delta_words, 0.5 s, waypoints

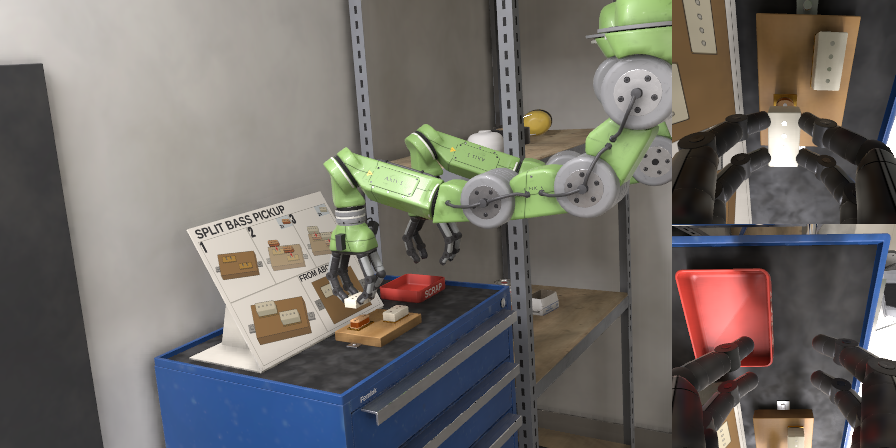R 183 421 1726, 0 100 0, 82 0 -57, 50, tips 18 -33 146, 18 33 147, -18 33 147, -18 -33 147. L 4 438 1522, 0 100 0, 81 0 -58, 22, tips 18 19 146, 18 -19 145, -18 -19 145, -18 19 145. Base. Camera 1484, -2 19 98, 100 9 0

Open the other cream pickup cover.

R right 0t500500500i500500500m500500500r500500500 L right 1 down 26 close 15t500473486i500539478m500539478r500462478 B500500500
